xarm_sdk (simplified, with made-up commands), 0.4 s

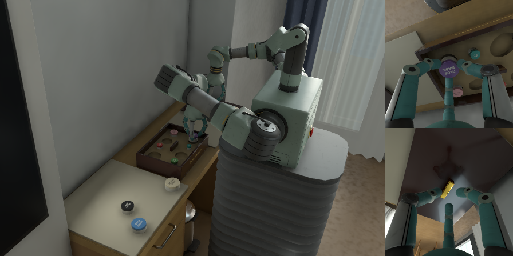R 465 -509 71, 0 0 -100, 0 -100 0, 32, tips 0 -24 147, 21 12 146, -20 12 147. L 405 -137 82, -1 0 -100, -21 98 0, 35, tips 0 26 146, 22 -12 146, -22 -12 146. Base. Camera -150 1165 985, 34 -78 -52, -90 -42 5
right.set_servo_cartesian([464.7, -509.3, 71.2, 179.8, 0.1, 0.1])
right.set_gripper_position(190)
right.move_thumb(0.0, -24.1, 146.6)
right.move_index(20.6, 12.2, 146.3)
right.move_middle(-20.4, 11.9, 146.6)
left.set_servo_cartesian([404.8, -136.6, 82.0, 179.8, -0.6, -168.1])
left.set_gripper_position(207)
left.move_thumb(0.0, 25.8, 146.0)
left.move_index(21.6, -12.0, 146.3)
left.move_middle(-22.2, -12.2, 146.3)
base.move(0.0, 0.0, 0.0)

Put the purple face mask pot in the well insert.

right.set_servo_cartesian([464.6, -509.6, 71.0, 179.8, 0.1, 0.1])
right.set_gripper_position(192)
right.move_thumb(0.0, -23.8, 147.3)
right.move_index(21.3, 13.0, 146.5)
right.move_middle(-19.9, 12.1, 146.0)
left.set_servo_cartesian([403.9, -137.2, 76.0, 180.4, -0.2, -168.0])
left.set_gripper_position(118)
left.move_thumb(0.0, 18.2, 143.5)
left.move_index(10.0, -5.8, 141.6)
left.move_middle(-10.8, -5.9, 141.5)
